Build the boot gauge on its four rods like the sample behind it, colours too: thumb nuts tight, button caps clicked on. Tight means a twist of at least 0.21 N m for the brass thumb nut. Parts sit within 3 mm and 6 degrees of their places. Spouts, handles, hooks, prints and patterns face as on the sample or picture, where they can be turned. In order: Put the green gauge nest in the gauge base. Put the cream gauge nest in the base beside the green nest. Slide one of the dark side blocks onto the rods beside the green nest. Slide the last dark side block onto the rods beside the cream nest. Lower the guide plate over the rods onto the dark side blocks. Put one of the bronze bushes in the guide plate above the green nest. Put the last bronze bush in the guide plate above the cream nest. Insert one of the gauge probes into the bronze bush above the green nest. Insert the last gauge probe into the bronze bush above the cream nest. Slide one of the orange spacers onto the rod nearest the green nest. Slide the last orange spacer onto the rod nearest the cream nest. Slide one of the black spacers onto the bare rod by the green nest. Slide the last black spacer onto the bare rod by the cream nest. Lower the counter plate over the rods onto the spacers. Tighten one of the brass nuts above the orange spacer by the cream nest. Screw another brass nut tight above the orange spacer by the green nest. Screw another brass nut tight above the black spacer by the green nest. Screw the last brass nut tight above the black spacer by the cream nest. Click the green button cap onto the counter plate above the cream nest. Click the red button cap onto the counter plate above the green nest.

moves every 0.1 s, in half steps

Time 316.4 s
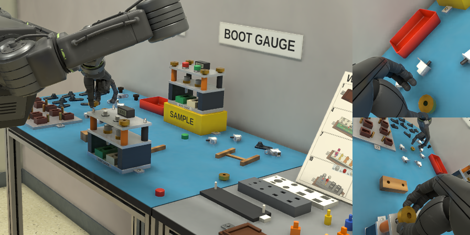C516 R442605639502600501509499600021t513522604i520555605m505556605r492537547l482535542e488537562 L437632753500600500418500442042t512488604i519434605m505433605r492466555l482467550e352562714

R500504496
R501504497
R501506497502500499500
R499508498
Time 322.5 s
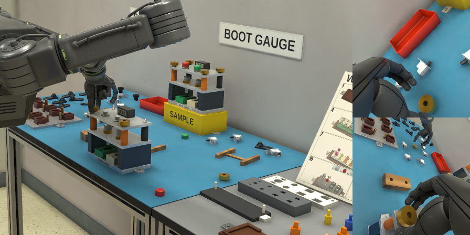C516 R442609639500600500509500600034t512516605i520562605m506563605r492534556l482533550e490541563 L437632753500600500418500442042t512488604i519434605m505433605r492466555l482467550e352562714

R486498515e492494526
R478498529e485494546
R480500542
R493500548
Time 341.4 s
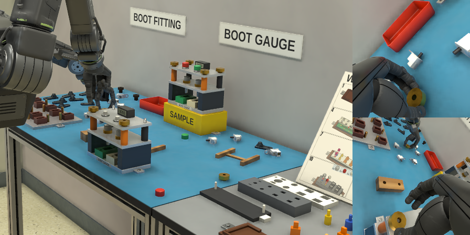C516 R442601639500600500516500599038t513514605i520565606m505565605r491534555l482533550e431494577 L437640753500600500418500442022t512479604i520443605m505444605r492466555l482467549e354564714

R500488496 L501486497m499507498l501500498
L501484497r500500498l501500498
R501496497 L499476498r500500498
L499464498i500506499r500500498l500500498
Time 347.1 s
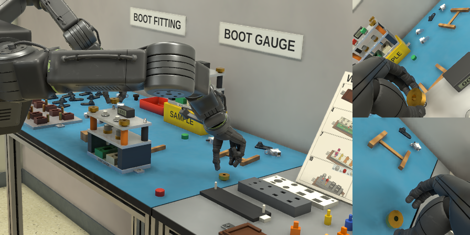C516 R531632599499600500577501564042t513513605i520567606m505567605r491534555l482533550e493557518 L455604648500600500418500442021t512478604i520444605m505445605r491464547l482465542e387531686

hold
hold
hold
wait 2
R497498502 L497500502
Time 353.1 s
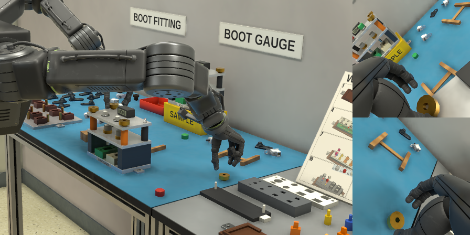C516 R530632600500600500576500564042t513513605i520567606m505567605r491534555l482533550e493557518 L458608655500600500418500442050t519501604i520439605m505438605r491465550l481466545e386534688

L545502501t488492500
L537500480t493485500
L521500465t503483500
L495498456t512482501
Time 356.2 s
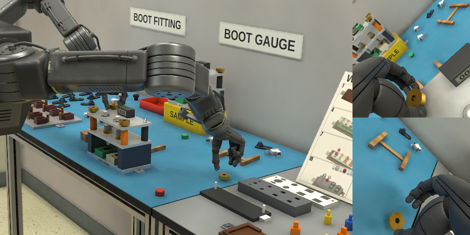C516 R531632600500600500577500564042t513513605i520567606m505567605r491534555l482533550e493558518 L455609649500600500418500443022t513479605i520444605m505444605r491466555l482467549e388533687

L497500499500558500500t502481494i499510497r500500497
L497500499500578500500t501480494i499511497m500512496l501500498e442512527
L497498499500588500500t500481494r500500498l500500498
L497498499499590498500t498481494r500500498l500500498e442526527
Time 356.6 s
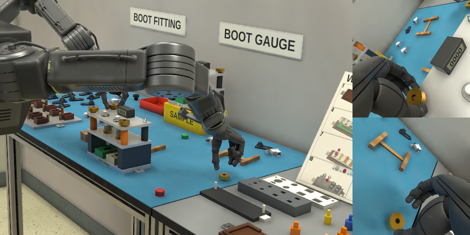C516 R530632600500600500577500564042t513513605i520567606m505567605r491534555l482533550e493557518 L455609649499600500403499477020t516478604i520444605m504446605r492467552l483467547e380535690

L498498497499586498500t497478492i498513496m500512495r500500498l500500498e451536527
L498498497499562498500t497475491i498514495m500513494r500500498
L497498499501536497500t496473489i498516495m500515493r500500498l500499498
L497498499r500499498
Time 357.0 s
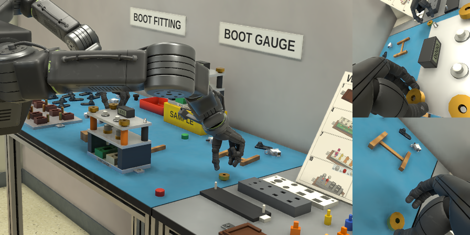C516 R531632600500600500577500564042t513513605i520567606m505567605r491534555l482533550e493558518 L455609649500600500401500516019t518477604i520445605m503446605r492467550l482467545e374539694

Lt494474489i498514495m501515493
L498500501500500500500r500499499l500499499
hold
Lt492474489r500499499
hold
L497498502500512500500
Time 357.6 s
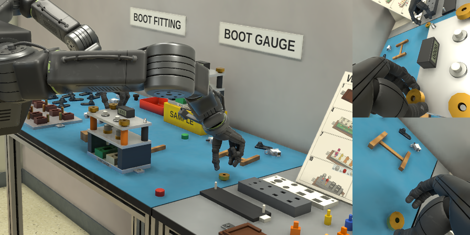C516 R531632600500600500577500564042t513513605i520567606m505567605r491534555l482533550e493558518 L455609649500600500401500517018t518477604i520446605m504446605r492465548l482465543e374539694

L497500502501536502500e493518509
L497500502501556502500t491474489r500499499
L497500502500568500500
L498498504499560498500
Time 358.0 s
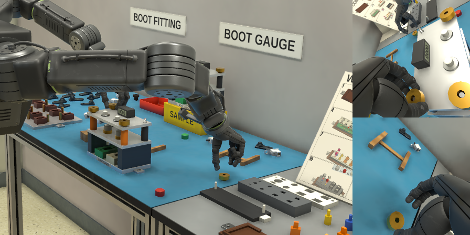C516 R531632600500600500577500564042t513513605i520567606m505567605r491534555l482533550e493557518 L455609649500600501409499540018t518477604i520446605m504446605r492464547l482465543e373542695

L499498503499540498500t489474489
hold
Lt487473489
hold
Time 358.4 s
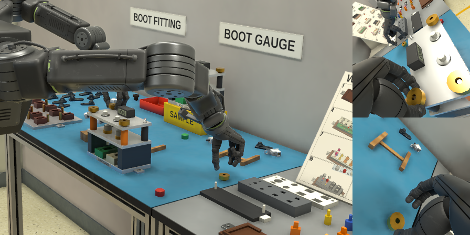C516 R530632600500600500577500564042t513513605i520567606m505567605r491534555l482533550e493557518 L455609649500600500417500555020t513478604i520445605m504446605r492464547l482465543e372544696

Lt493473489
L494498497498504501500t508477491i497518494m500516492
L489498497500522500500t516482492i497515494
L488498500500540500500t514487494i497518493m499516492
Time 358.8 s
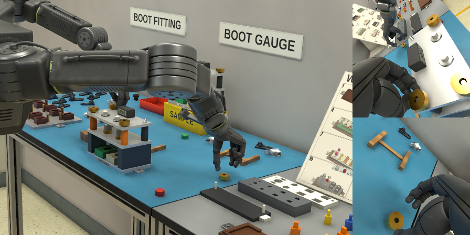C516 R531633600500600500577500564042t513513605i520567606m505567605r491534555l482533550e493557518 L456609649501600500419500558000t502456595i520449604m506452603r492464547l482465543e373545696

L487498501500556500500t513487494
L486498499498564501500i496518493m498516492
L485500497499566503500t512485492i495520492m498517491
L486500499501568502500i496521492m498518491
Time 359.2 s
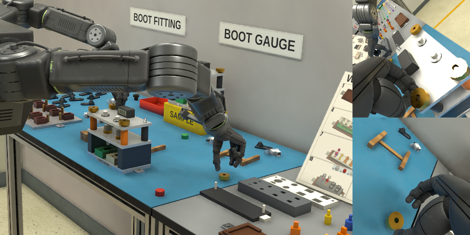C516 R531632600500600500577500564042t513513605i520567606m505567605r491534555l482533550e493557518 L456609649501600500442500581000t504456597i516447605m506453605r492464547l482465543e376551697

L486500499501568502500t512484491i500522491
L484500500500564500500i501522491e542520492
L483502503498546501500t512483491i497523491m498520489
hold
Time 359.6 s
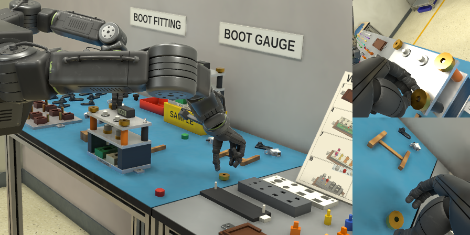C516 R531632599500600500577500564042t513513605i520567606m505567605r491534555l482533550e493557518 L456608648501600500473500596000t503455597i520449606m505453606r492464547l482465543e382555696

Lt513483490i496523490
Li494522490
hold
Lm498520488
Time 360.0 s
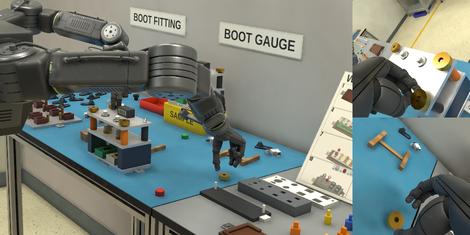C516 R531632599500600500577500564042t513513605i520567606m505567605r491534555l482533550e493557518 L456608648501600499476501597000t503455597i521449606m506453606r492464547l482465543e382555696

L487502505t512485492i496521491m498518489
L487498505t510496499i498514495m499511494r500501501l500500502
L485488506t508509505i498506498m500502498r500501505l501502506
L485478506t508515507i498502499m500498499r500502508l500501504
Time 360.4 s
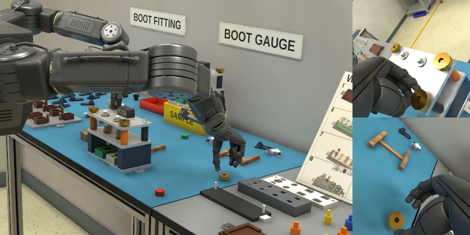C516 R531632600500600500577500564042t513513605i520567606m505567605r491534555l482533550e493557518 L456607648501600499477501597000t503456598i521447607m506451606r492465550l482467547e382555696

L485472506501502502500t509520507i499500499m500496499
L489474504t511527506i499496498m500491498l500500501
L490484503t512529502i498489498m499485498l501501503
Lt503516500i499488499m500487499
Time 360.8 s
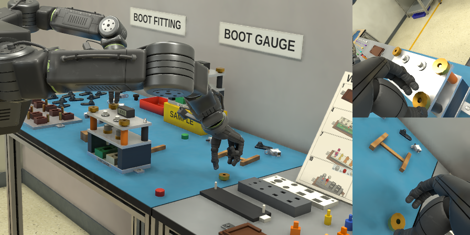C516 R530632600500600500576500564042t513513605i520567606m505567605r491534555l482533550e493557518 L454604649501600500477501597033t515485605i519440605m505439604r492466555l482467549e382554696

L501498497t499505499i500492500m500493500l500500501
Lt497499500m500499501
hold
Lt500499500
Lt500499500
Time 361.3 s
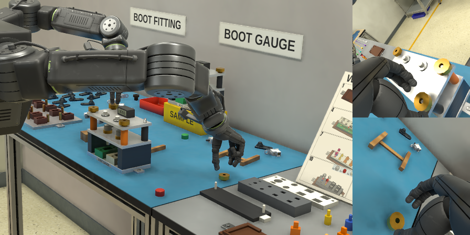C516 R530632600500600500577500564042t513513605i520567606m505567605r491534555l482533550e493557518 L455604649500600500477500597039t513487604i520435605m505435605r492466555l482467550e382553695

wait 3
L497498499
L495498499
L494496497
hold
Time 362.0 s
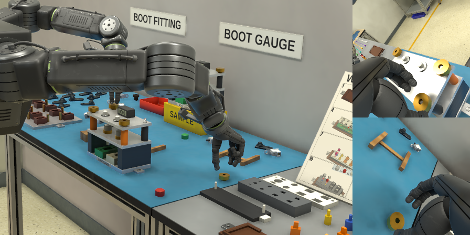C516 R531632600500600500577500564042t513513605i520567606m505567605r491534555l482533550e493557518 L454603649500600500477500597038t513486604i520435605m505435605r492466555l482467550e382553696

hold
hold
L500504500
L501508502500494500500
L501506502501470502500
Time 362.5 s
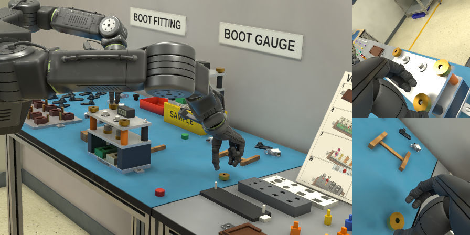C516 R531632600500600500577500564042t513513605i520567606m505567605r491534555l482533550e493557518 L454604649500600500477500597038t513486604i520435605m505435605r492466555l482467550e382554696

L500500500501444502500e468480505
L497500499500424500500
L497502499499420498500
L497502499499442498500
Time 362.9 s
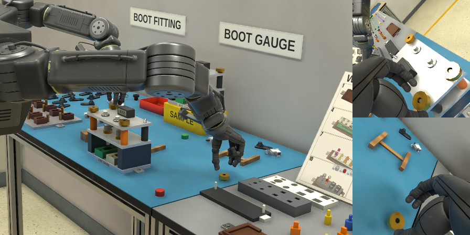C516 R531632600500600500577500564042t513513605i520567606m505567605r491534555l482533550e493558518 L455605649499600501449499586038t513486604i520435605m505435605r492466555l482467550e376550696

L499500498499468498500
hold
hold
hold
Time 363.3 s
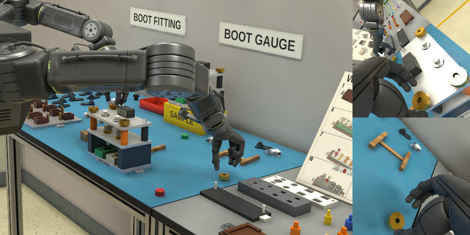C516 R531632600500600500577500564042t513513605i520567606m505567605r491534555l482533550e493558518 L455605649500600500433500574038t513486604i520435605m505435605r492466555l482467550e374549697

hold
L497506499
L497514499t500498500i500502500m500503500e506498499
L497520499t500495500i500504500m500505500e506500499
L497518499m500505500e504500500
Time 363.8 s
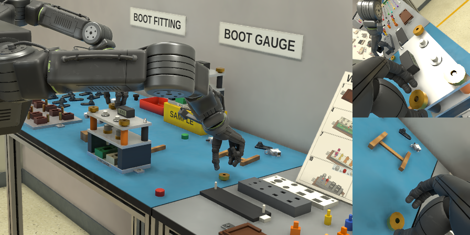C516 R531632600500600500577500564042t513513605i520567606m505567605r491534555l482533550e493557518 L455607649500600500433500574032t513483604i520438605m505439605r492466555l482467550e374548696

L497512499t500496500i500504500m500505500e504504500
Lt500496500i500504500m500505500e504504500
Lm500505500
Lt500496500i500504500m500505500
Lt500501500i500504500m500500499
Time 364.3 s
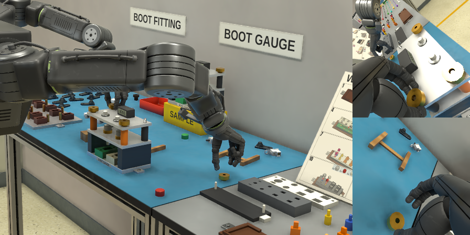C516 R531632600500600500577500564042t513513605i520567606m505567605r491534555l482533550e493558518 L455608649500600500433500574024t513480604i520442605m505443606r492466555l482467550e374549697

L497500499500502500500t500499500i500499500m500502499
L498500501500522500500t501485496i499505499m500508497r500500499
L500500500500546500500t502474491i499510497m500514495r500500497l500500498
L500500500500564500500t502477492m500513495l501500498
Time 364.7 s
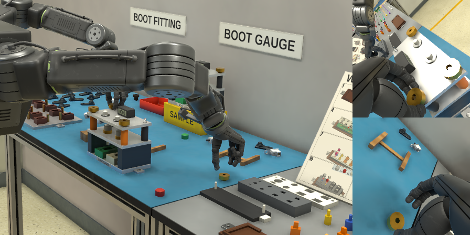C516 R530632600500600500577500564042t513513605i520567606m505567605r491534555l482533550e493558518 L455609649500600500444500583020t514477604i520443605m505445605r492466553l482467549e375551697

L502500499500570500500t501475491i499512496m499514494
L501498497500572500500r500500498l501499498e554522489
L501498497500574500500t497473489i498514496m500514494r500500498l500500498
L501498497500574500500t496469486i498516495m501514494r500500498l500500498
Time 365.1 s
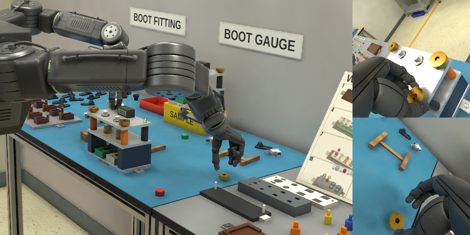C516 R531632600500600500577500564042t513513605i520567606m505567605r491534555l482533550e493557518 L455609649500600500482500598018t521476604i520443605m504448604r492466551l482467546e383555695

L500500496500570500500t494466483i498518493m501514493r500500498l500500498
L498498497499550498500r500500498
L496498498499528498500t488467484r500499498l500500498
L500498500i497515495l500499498
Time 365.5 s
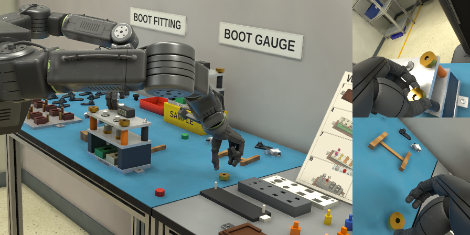C516 R530632600500600500577500564042t513513605i520567606m505567605r491534555l482533550e493557518 L455609649500600499509501600016t524475603i521445604m505447604r492466549l482466544e390557693

Lt487468484
hold
Lt485468483r499499499
R498506501 L500498500t491482494i499508498m500508497
R500516500 L496498500t501500500i500501500m500501500r500501500
R500528500 Lt500501500i500499500m500499500r501501501
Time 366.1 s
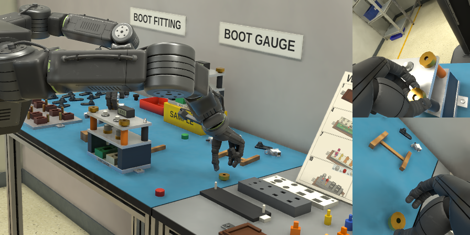C516 R530633600500600500577500564042t513513605i520567606m505567605r491534555l482533550e493558518 L455608649500600499509501600017t525476604i521444605m505447605r492465548l482465543e390557693

R500534500 Lt499502500i500499500m500499500
R498534501t500506500i500495500m500495500 Lt498502500i500498500m500498500e503494498
R497526499 Lt499502500i500497500m500498500
R497516499i500494500m500495500 Lt494509501i500491500m501490500r500500502l500501503
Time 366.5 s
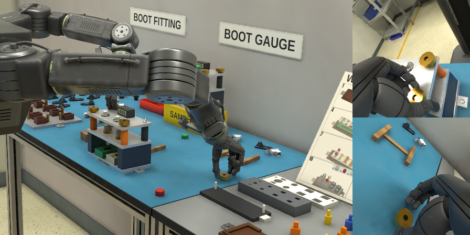C516 R531639600500600500577500564035t513516605i520563606m505563605r491534555l482533550e494561520 L455608649500600500510500600023t524478604i521442605m505444605r493466548l482465543e390557693

Rt500505500i500494500m500495500 Lt492509500i499493500m501489499r499499504
Rt500504500i500494500m500495500 L497488499t491506501i499496501m501492500r499500504l501502503
R497500499t500499500i500493500m500495500 L497470499t494502500i499500500m500498500l500501504
Rt500498500i500493500m500495500 L511456510502490499500t496500500r500500502
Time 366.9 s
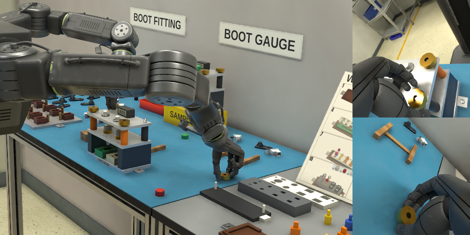C516 R531640600500600500576500564025t513520605i520557606m505558605r491534555l482533550e494562520 L455607649500600500510500600039t515486604i520435606m506434605r492466553l482468547e390556693

Ri500498500m500495500 L533456525500472500500r500500502
Rm500495500 L557470541500450500500m500501500l500500501e504484495
Rt500503499i499497499m500499499 L572490551500430500500t499500500r500500502l500500501e507492496
R498498501t500510498i499493498m500498498r500500499 L576508555500420500500e505494497
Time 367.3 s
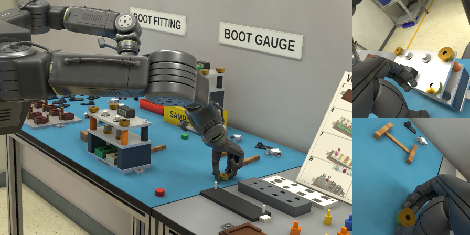C516 R531640600500600500577500564024t513517605i520554606m505553606r491534555l482533550e494562520 L462601654500600500487500599037t513486604i520436605m505435605r492466555l482468549e390553693

R498494501t501515497i499491498m500496498r500500497l501500498 L576520555502414499500e503498498
R497484499t501515497m500495498 L574526554502412499500e507494496
R496470500e498482497 L574530554502412499500
R480452505500496500500m500494498r500500498l501500498e497472495 L573534552501412497500
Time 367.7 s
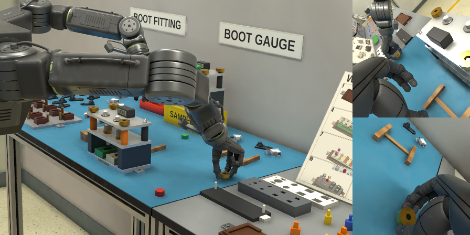C516 R531638600500600500577500564022t512519604i521553606m505554605r491534553l482533548e494561519 L475605663499600500441499581037t513486604i520436605m505435605r492466556l482467550e391552692

R455432515500488500500i498492497r500500498e495464491 L573538552501412497500
R426414525500476500500i498491497r500500498l500500498e492456486 L573542552501412497500
R401404533500466500500t502516496m500493498r500500498l500500498e490450487 L573544552501412497500
R385400537500458500500t502518495i498490497m500493497r500500498e490450494 L575550553501412497500
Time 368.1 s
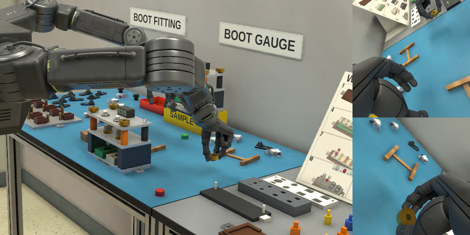C516 R521626604500600500569500572021t512519605i520552606m505553605r492534551l482533546e492554517 L488612672499600499410499543037t513486604i520436605m505435605r492466556l482467550e396550689

R375400541500452500500t502519495r500501498l500500498e490448499 L576554555502412499500e568502458
R369404542500448500500m499492497r500501498l500501498e491448508 L576562555503416498500e573528455
R366408544500446500500i498489496 L575574553503420498500e579556453
R364420545498446501500 L564576546502436496500
